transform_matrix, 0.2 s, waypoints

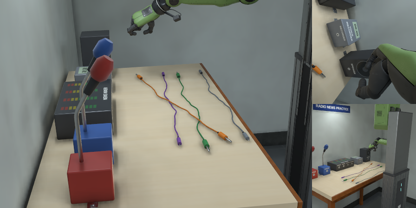R 501 -376 989, 23 -60 -77, 93 36 0, 16, tips 17 25 106, 17 69 108, 6 43 75, -10 40 66. Base. Camera 437 1286 1361, 0 -93 -38, -100 1 -3
matrix: -0.279 0.932 0.231 0.501 0.717 0.362 -0.595 -0.376 -0.638 0.000 -0.770 0.989; gripper: 0.016; thumb: 0.017 0.025 0.106; index: 0.017 0.069 0.108; middle: 0.006 0.043 0.075; ring: -0.010 0.040 0.066
base: 0.000 0.000 0.000

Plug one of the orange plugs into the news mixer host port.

matrix: -0.280 0.932 0.231 0.501 0.718 0.363 -0.594 -0.376 -0.638 0.000 -0.770 0.976; index: 0.017 0.068 0.108; middle: 0.006 0.043 0.074
